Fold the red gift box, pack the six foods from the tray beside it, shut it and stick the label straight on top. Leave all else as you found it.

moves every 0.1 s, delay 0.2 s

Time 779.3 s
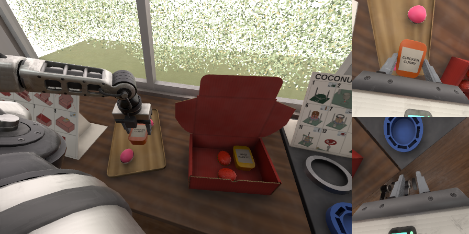C541 R599597251512598513574500433030e615529176 L469606348501598518600500494065e404531315 E542540

L547494481500501499500
L548496486e543525527
L550497489499501500500e549520527
L551498493e553519523
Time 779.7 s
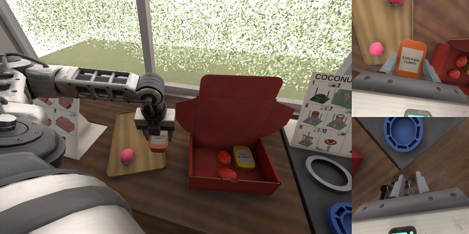C541 R599597251512598513574500433030e615529176 L489603338501598518600500493065e416542326 E542540

L552499495500501500500
L552500496
L550501497500502499500
L541508500
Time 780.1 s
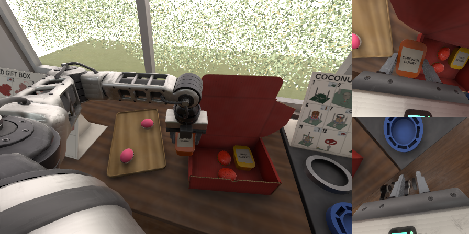C541 R599597251512598513574500433030e615528176 L511602334501599517600500492065e439551336 E542540

L528517504
L515527509
L505534511
L500535509
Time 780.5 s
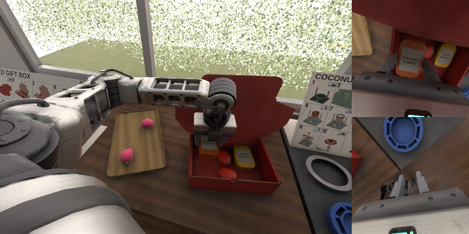C541 R599597251512598513574500433030e615528176 L528606334501599517600500490065e457556338 E542540

L499531505
L500524502
L500517501
L499509500
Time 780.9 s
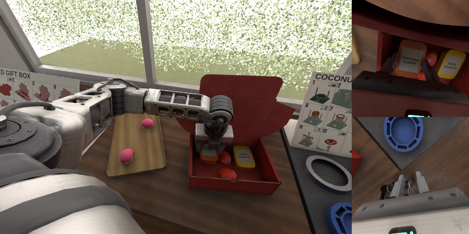C541 R599597250512598513574500433030e615528176 L530620338502599517600500490065e457561336 E542540

L499503500501500500514
L500500500500500500507
hold
hold
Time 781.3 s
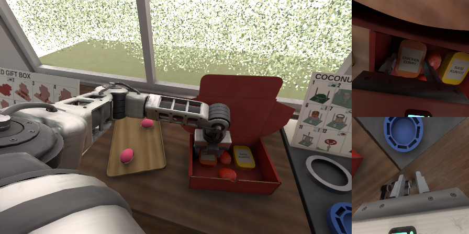C541 R599597251512598513574500433030e615528176 L530625338502598518600500490078e457563336 E542540

hold
hold
L500483500
L500466499
L499457492
